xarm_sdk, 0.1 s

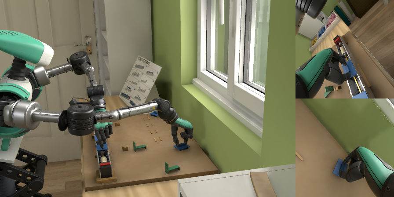R 775 -188 45, 1 0 -100, 95 30 1, 11, tips 15 28 125, 15 65 127, 6 43 75, -10 40 66, -21 39 60. L 435 -177 77, 10 1 -99, 0 100 1, 13, tips 15 -27 124, 15 -64 126, 7 -45 63, -10 -43 56, -22 -42 51. Base. Camera 387 -1554 686, 17 94 -30, 98 -19 -4
right.set_servo_cartesian([775.0, -188.5, 44.6, 179.3, 0.4, 107.3])
right.set_gripper_position(102)
right.move_thumb(15.2, 27.5, 124.7)
right.move_index(15.5, 64.5, 126.5)
right.move_middle(5.8, 43.5, 74.6)
right.move_ring(-9.7, 40.3, 66.2)
right.move_little(-21.4, 39.0, 59.9)
left.set_servo_cartesian([435.3, -177.0, 76.6, 179.2, 5.7, 179.7])
left.set_gripper_position(111)
left.move_thumb(14.8, -26.8, 124.1)
left.move_index(15.1, -64.1, 125.6)
left.move_middle(7.0, -44.5, 62.6)
left.move_ring(-10.4, -42.9, 55.8)
left.move_little(-22.5, -42.3, 50.6)
base.move(0.0, 0.0, 0.0)

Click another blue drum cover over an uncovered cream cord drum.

right.set_servo_cartesian([774.6, -188.9, 41.3, 179.6, 0.4, 107.3])
right.set_gripper_position(0)
right.move_thumb(15.2, 29.5, 123.7)
right.move_index(15.4, 59.5, 124.5)
right.move_middle(5.7, 43.5, 74.7)
right.move_ring(-9.8, 39.7, 66.3)
right.move_little(-21.1, 39.3, 60.4)
left.set_servo_cartesian([435.6, -177.0, 75.2, 179.0, 5.6, 179.6])
left.set_gripper_position(162)
left.move_thumb(14.8, -22.8, 124.1)
left.move_index(15.1, -71.1, 125.6)
left.move_middle(7.0, -44.5, 64.6)
left.move_ring(-10.4, -41.9, 56.8)
left.move_little(-22.5, -41.3, 51.6)
base.move(-0.1, 0.0, 0.0)
